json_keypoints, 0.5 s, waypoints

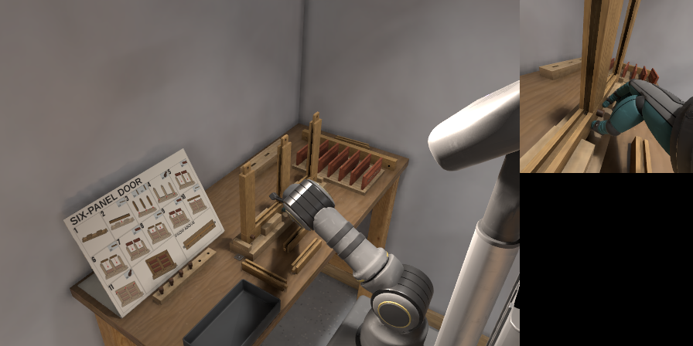R 541 -333 62, 59 -15 -79, -1 -99 17, 20, tips 13 16 104, 12 60 106, 6 37 62. Base. Camera -64 662 979, 48 -67 -56, -81 -58 0
{"arm": {"points": [469.7, -316.1, 156.7, 541.3, -313.9, 58.4, 540.8, -353.1, 65.3], "thumb": [12.5, 16.0, 104.3], "index": [12.4, 59.8, 105.6], "middle": [5.7, 37.1, 61.8]}, "base": [0.0, 0.0, 0.000]}

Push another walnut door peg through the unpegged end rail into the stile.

{"arm": {"points": [448.8, -314.1, 158.8, 519.7, -314.2, 60.4, 519.5, -349.3, 66.7], "thumb": [12.6, 19.3, 104.3], "index": [13.1, 59.3, 105.1], "middle": [5.7, 37.1, 62.0]}, "base": [-0.1, 0.2, 0.000]}
